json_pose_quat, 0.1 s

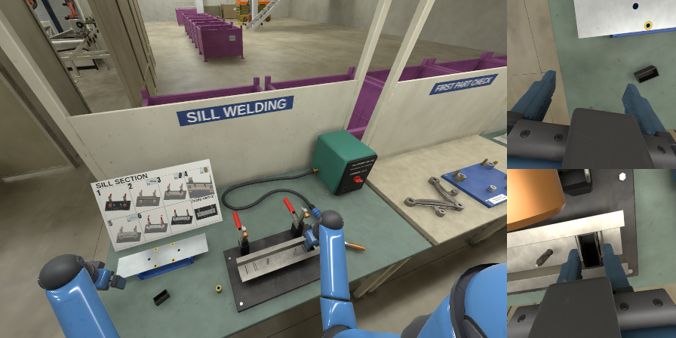R 477 -328 109, 17 2 -98, 14 -99 0, 32. L 431 410 190, 23 11 -97, -13 -98 -15, 94. Base. Camera 113 -15 887, 74 -14 -66, -18 -98 0
{"right": {"position": [0.477, -0.328, 0.109], "rotation": [0.005, -0.994, -0.070, -0.088], "gripper": 0.032}, "left": {"position": [0.431, 0.410, 0.190], "rotation": [0.065, -0.989, 0.073, -0.111], "gripper": 0.094}, "base": [0.000, 0.000, 0.000]}

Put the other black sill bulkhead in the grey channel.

{"right": {"position": [0.467, -0.348, 0.136], "rotation": [-0.012, -0.995, -0.046, -0.093]}, "left": {"position": [0.428, 0.392, 0.170], "rotation": [0.050, -0.983, 0.147, -0.102], "gripper": 0.054}}
